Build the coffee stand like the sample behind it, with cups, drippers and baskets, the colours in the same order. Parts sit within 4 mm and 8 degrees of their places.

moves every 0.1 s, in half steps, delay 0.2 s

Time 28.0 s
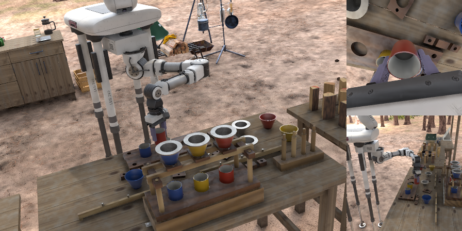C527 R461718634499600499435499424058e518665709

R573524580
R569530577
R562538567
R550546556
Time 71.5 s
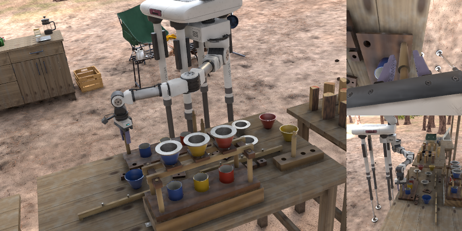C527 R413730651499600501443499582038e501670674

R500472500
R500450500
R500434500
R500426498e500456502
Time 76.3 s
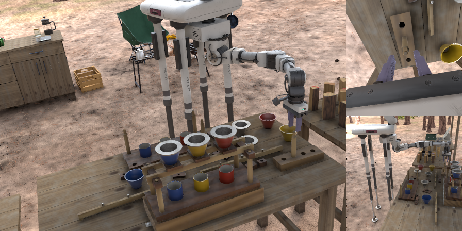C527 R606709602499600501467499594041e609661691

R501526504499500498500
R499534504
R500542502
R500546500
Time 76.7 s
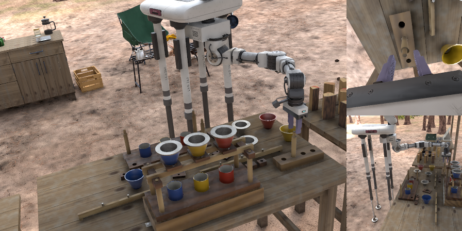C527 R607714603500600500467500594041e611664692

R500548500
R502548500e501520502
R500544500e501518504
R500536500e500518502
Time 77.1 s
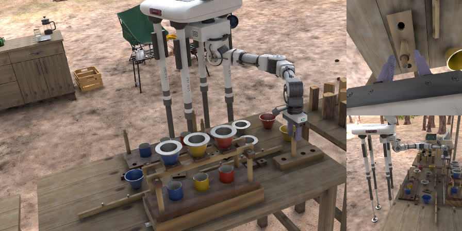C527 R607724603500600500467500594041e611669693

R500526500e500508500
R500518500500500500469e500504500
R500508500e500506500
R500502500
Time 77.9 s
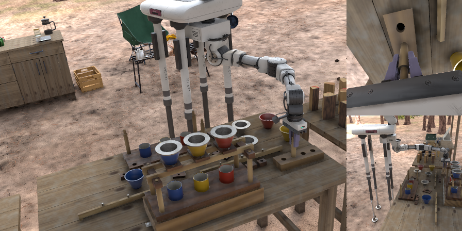C527 R607730603500600500467500594019e611672693

R500476500
R500462500
R500450500
R500432500
R500416500e497452497
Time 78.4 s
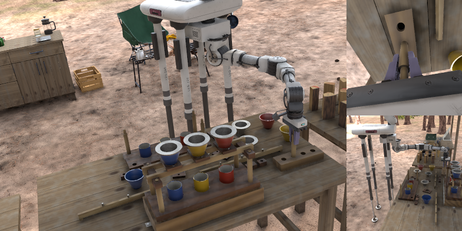C527 R607724603500600500467500594019e611669693

R500404500e493444494
R498396500e489444495
R498394500
R500394500
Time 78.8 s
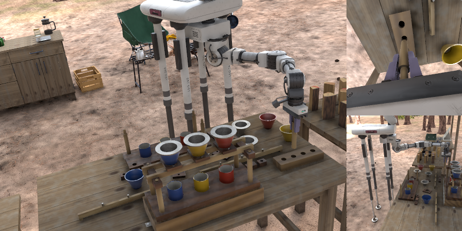C527 R607706603500600500467500594019e610658692

R500394500
R500394500
R500394500e465438485
R500394500e457436483
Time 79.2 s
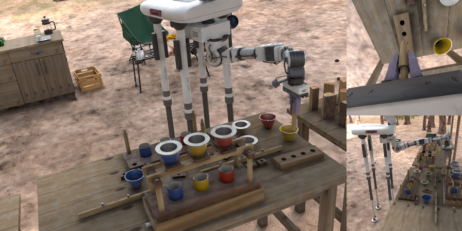C527 R607683603500600500467500594019e605647690

R500396500e448440479
R500400500
R500412500
R498432500
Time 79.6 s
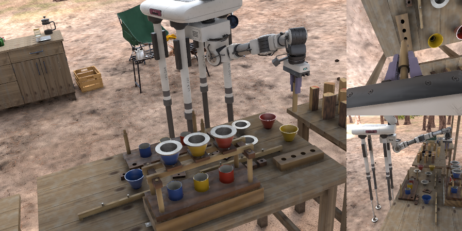C527 R607660603500600500467500594019e594634685

R498464501504500499500
R500476502502498499500e419482470
R502476500497498497500e445486480
R502480500e475494494
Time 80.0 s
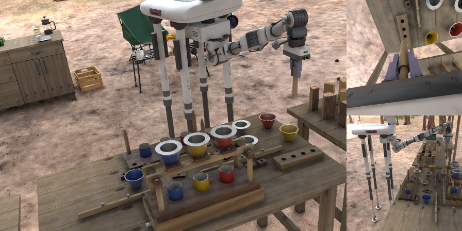C527 R606648603500600502467498594019e577628678

Re495500497
R502500500
hold
hold
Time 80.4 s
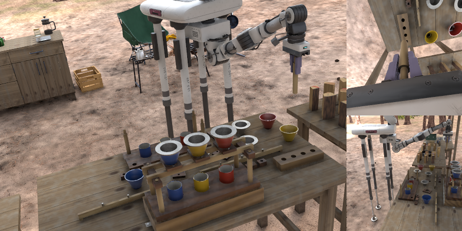C527 R606645603501600500466501594019e573627678

hold
hold
B499498500
B498494500
B497489500
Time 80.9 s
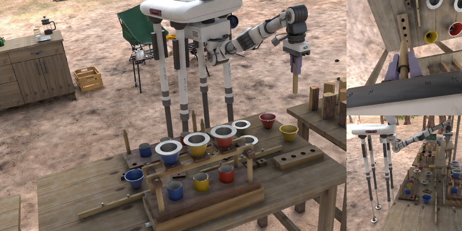C527 R606645603501600500466501594019e573627677

B496485500
B495481500
B494477500
B493473500
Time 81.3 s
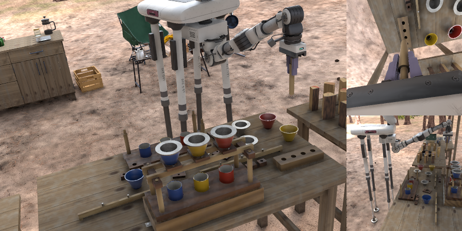C527 R600646601501600500466500594019e567627676

B492469500
B491466500
B490464500
B489462500
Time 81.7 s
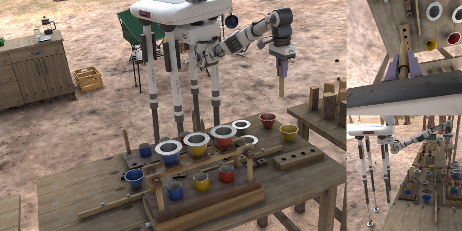C527 R588645598501600500466501594019e554627672

B489460500
B488458500
B488456500
B488455500
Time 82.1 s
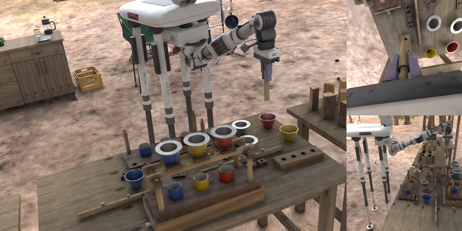C527 R570645593501600500466501594019e537627667

B488455501
B488456501
B488457500
B488457500
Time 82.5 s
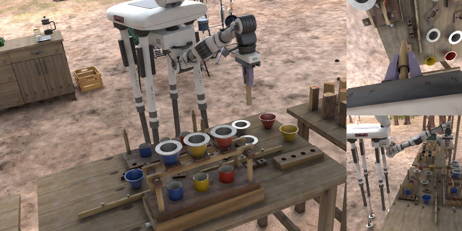C527 R552645587501600500466500594019e518627661

B488458500
B489460500
R500500500 B490463500
B491466500
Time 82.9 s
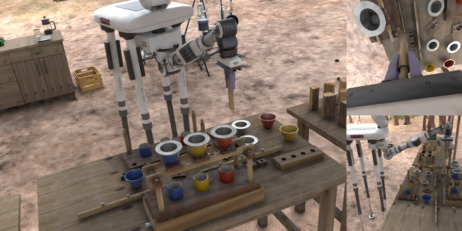C527 R533645582501600500466501594019e500627656

B491469500
B492472500
B493475500
B495479500
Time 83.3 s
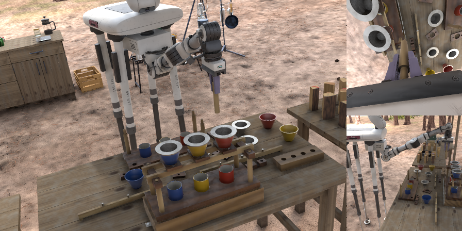C527 R520645578501600500466501594019e487627652

B496483500
B497488500
B497492500
hold
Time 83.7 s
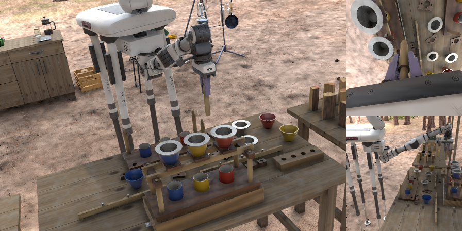C527 R512646575501600500466501594019e479627650

hold
hold
hold
hold
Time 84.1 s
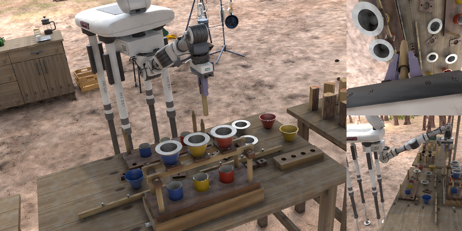C527 R512646576501600500466501594019e478627650

R495490503e514490512
R490484506e531480524
R483490510e563472546
R474500514e577474556
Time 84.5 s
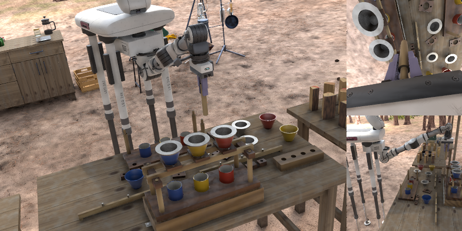C527 R511644576501600500466501594019e481625652

R469506519e565478553
R459512523
R443530531
R428542540e564506551
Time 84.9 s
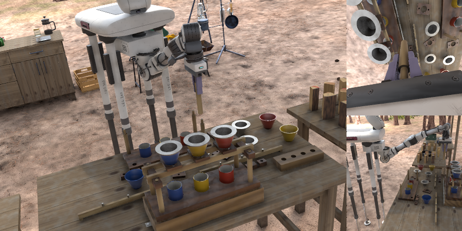C527 R504645580501600500466501594019e495620664

R419552544e560518542
R417558545e552530529
R417560545501500502500e543534519
R419562544e532528514
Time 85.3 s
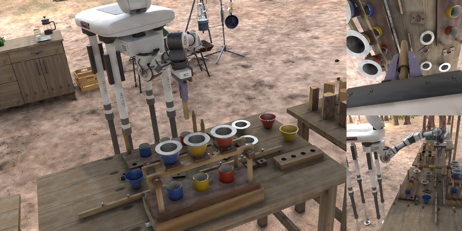C527 R487655589502600499466501594019e508623673

R419564544e522520512
R419566544e517516508
R420566542e516534496
R421566542e514546485
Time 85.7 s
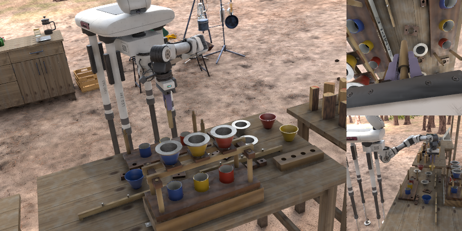C527 R470669599501600499466501594019e513627676

R424568541500502502500e508540483
R424568541e499524485
R423568543e494520482
R423570543e489520477
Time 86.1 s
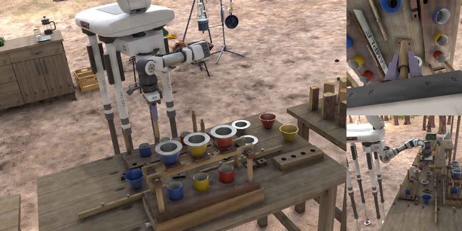C527 R454683608501600499467501594019e515635673

R426572541e484520471
R428574540e483522469
R431574538e480524466
R433574537e476524465
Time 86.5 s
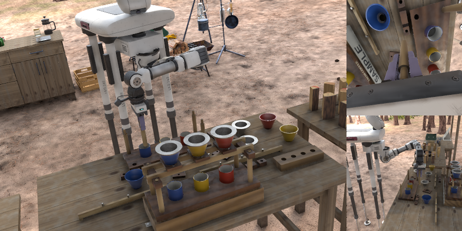C527 R438699617501600499467501594019e512639667

R440572533e474526465
R450568527e477524469
R466558520
R478550513
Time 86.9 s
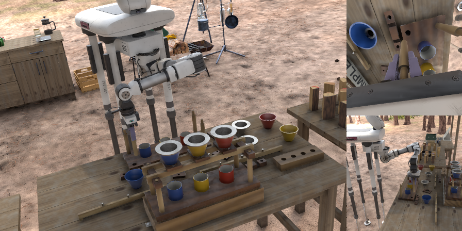C527 R425715624501600499467501594019e507644660

R490536506
R498524501
R500512500
hold
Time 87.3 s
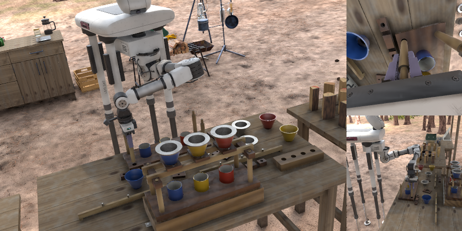C527 R422723625500600499466501594019e505649657

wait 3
R500500500
R502504499502500500500
R502510499
R502512499502500500500
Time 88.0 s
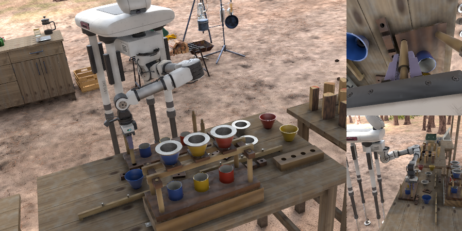C527 R422724625500600500467500594019e505649657

R500510500
R500510500
R500510500
R500510500
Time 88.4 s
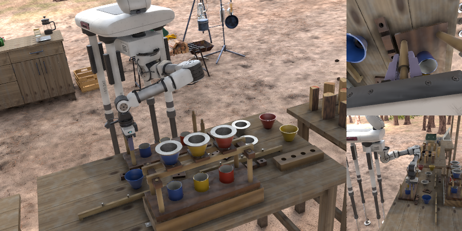C527 R423726625500600501467499594019e505651657

R500510500
R500510500e497500497
R500510500e497500497
R500510500e500498500
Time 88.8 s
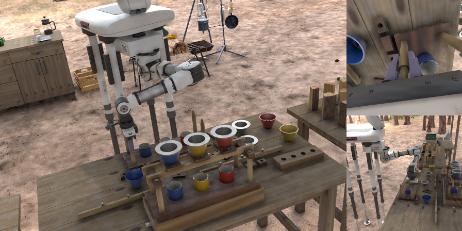C527 R423729625500600501467499594019e505652656

R500510500e500504500
hold
R500502500
hold
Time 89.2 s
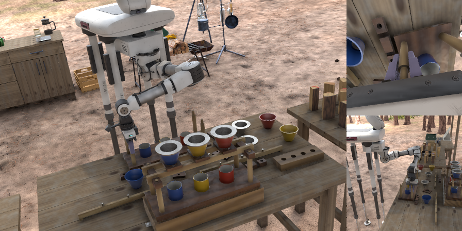C527 R422730625500600501467499594019e505652656

hold
R500500500500500500519
hold
hold
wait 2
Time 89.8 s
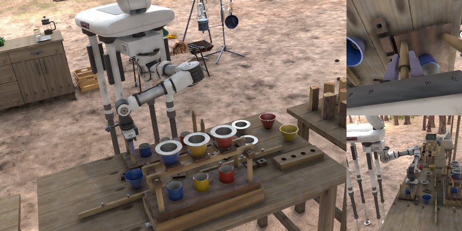C527 R422730625500600501467499594037e505652656

hold
R500498500
R500488500
R500472500
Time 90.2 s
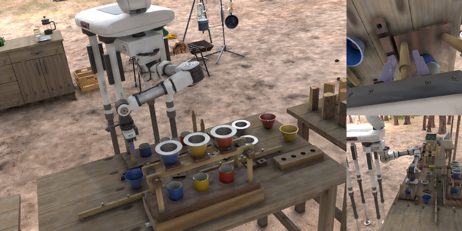C527 R422730625500600501467499594038e505652656

R500450500
R498432500e503462511
R495422495e496460507
R492422484500500500505e489466501
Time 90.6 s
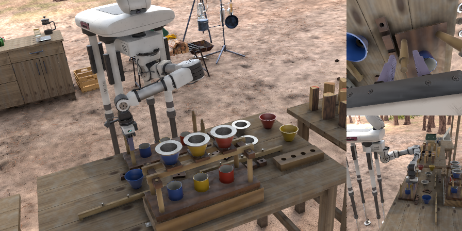C527 R422720625500600500467500594038e505647658

R481442462e474476487
R468470445e458490471
R463510435e450512461
R466546438e452532459
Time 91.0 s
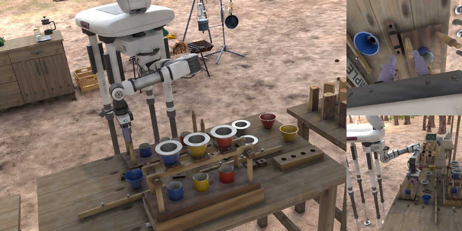C527 R418708618500600501467499594043e500642655

R478578455e465546467
R487596476498500500500e479548476
R496598491e491548485
R499588498e496544491
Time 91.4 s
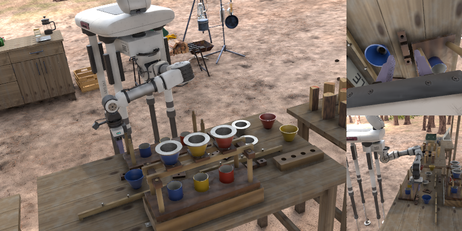C527 R413722608500600501467499594043e492650648

R500574500e498540493
R500558502e497528495
R500540502
R502524500
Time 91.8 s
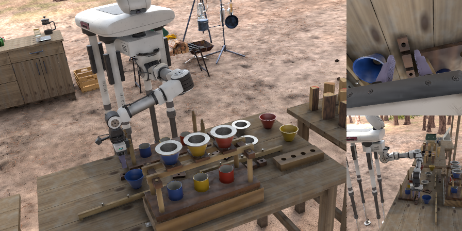C527 R413739608500600500467500594043e491659646

R502512500
R500504500
hold
hold
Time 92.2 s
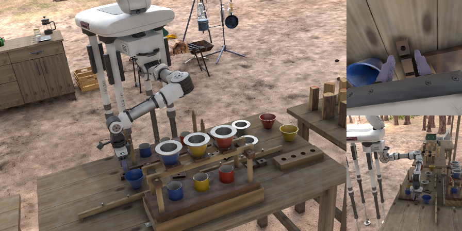C527 R413742608500600500467500594043e491661646

R500506500
R500512498
R500522498e497506497
R502528499
R502532500
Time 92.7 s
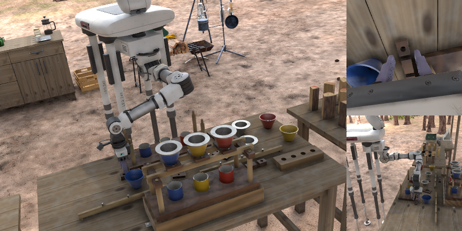C527 R413744608500600500467500594043e491662646

R500532502
R500522500
R500514500500500500475
R500508500
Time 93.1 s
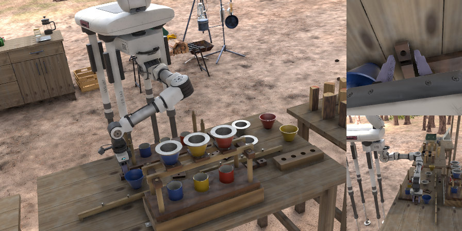C527 R413750608500600500467500594043e490665645

hold
hold
hold
hold
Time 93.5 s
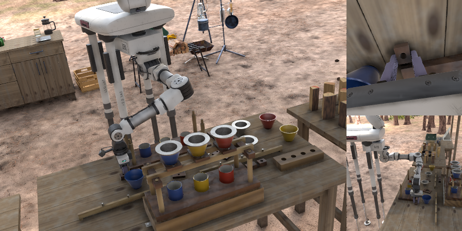C527 R413752608500600500467500594027e490666645

R500486500
R500472500
R500450500e505470503
R500432500e507456506
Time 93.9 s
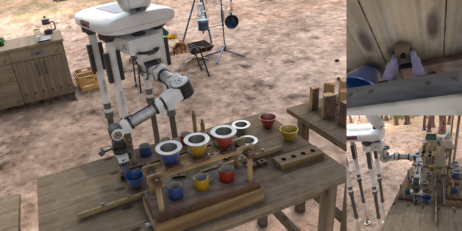C527 R413749608500600500467500594027e491664646

R498406500e508446508
R500390500e508442510
R500384500500502500500e505438512
R499392504500506500500e507446514
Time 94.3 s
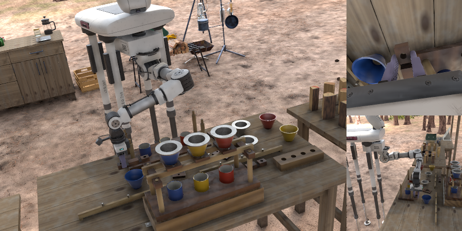C527 R413730608500600500467500594027e492654647

R500408516502520500500e509458515
R500426533502536500500e513468516
R501442546500548500500e517476516
R501452554500556500500e518482517
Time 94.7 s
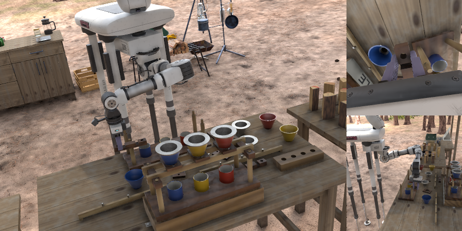C527 R413710611499600500481500598027e494644650

R500464558500562500500e519492515
R502472558500564498500e517496513
R502478560502564499500e516502510
R502482560502564500500e516506510
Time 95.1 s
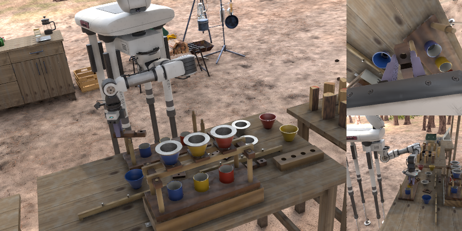C527 R413701623500600500525500597027e498641654

R500488560502564500500e518504511
R500494558500562500500
R501500556500560500500
R501504554500558500500
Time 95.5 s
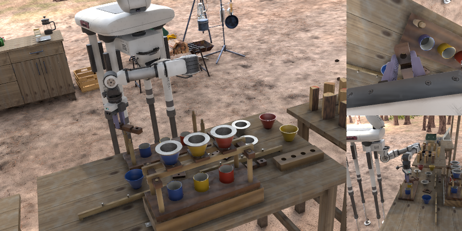C527 R414699636500600500567500575027e502643656

R501510548500552500500e508514502
R500516541502544500500
R500526533502532500500
R501536523500522500500
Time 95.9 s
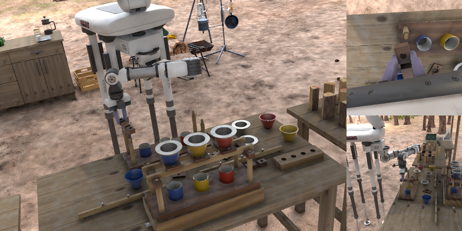C527 R414701647500600500590500544027e504646656

R501534511500512500500
R501526504
R500514500
hold
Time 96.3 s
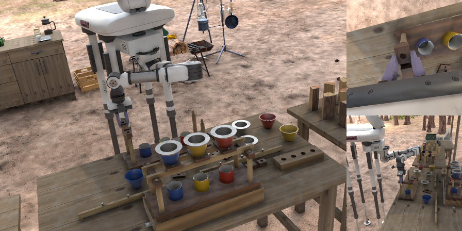C527 R414707650500600500594500534027e504651656

hold
hold
R500502500498500500500
R498506500
R498510500498500500500
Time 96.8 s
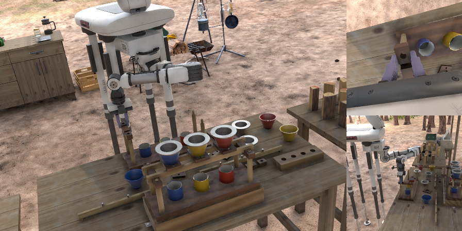C527 R414708650500600500594500534027e504651656

R500510500
R500510500
R500510500
R500510500e500498500
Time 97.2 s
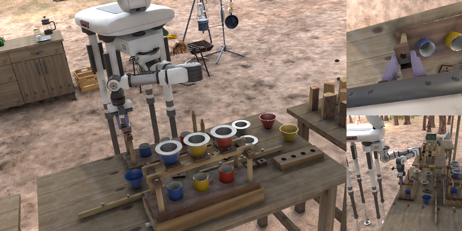C527 R414710650500600499594500534027e504652655

R500510500
R500510500
R500510500
R500510500
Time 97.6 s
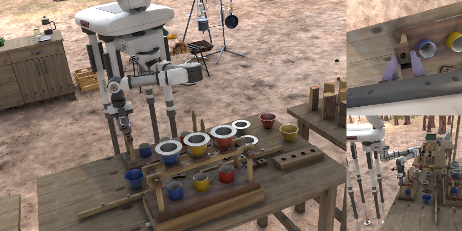C527 R414713650500600499594500534027e504652655

R500510500
R500510500
R500510500
R500510500
